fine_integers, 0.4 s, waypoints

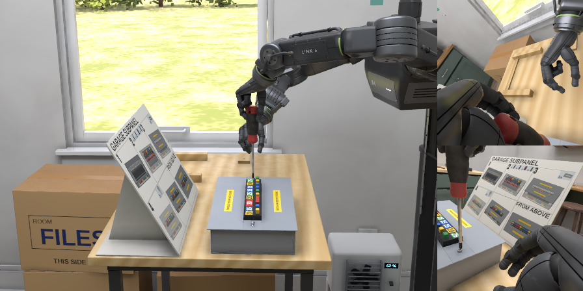R 511 10 114, -3 59 -81, 94 28 17, 18, tips 13 24 104, 20 54 105, 5 55 105, -8 34 56, -18 33 50. L 543 142 246, 0 0 -100, -56 83 0, 26, tips 12 -20 105, 20 -58 106, 4 -58 105, -8 -36 47, -18 -35 43. Base. Camera 861 1698 619, -14 -95 -27, -99 15 -1
51102,1028,11441,-15378,-21817,-6927,1790,1251,2409,10423,2003,5408,10528,508,5509,10518,-831,3373,5569,-1803,3269,5022,54321,14198,24588,-9165,30039,2,2599,1167,-1979,10460,1965,-5832,10551,449,-5843,10462,-831,-3626,4690,-1803,-3474,4257,0,0,0

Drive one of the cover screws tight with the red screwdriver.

51115,952,11438,-15385,-21812,-6929,1804,1253,2389,10428,2000,5360,10479,506,5512,10515,-835,3368,5567,-1788,3252,5007,53900,14133,24795,-21632,22688,-142,1103,1267,-4079,9760,1964,-5032,10351,507,-4712,10067,-857,-3563,4653,-1744,-3399,4338,-2,10,2
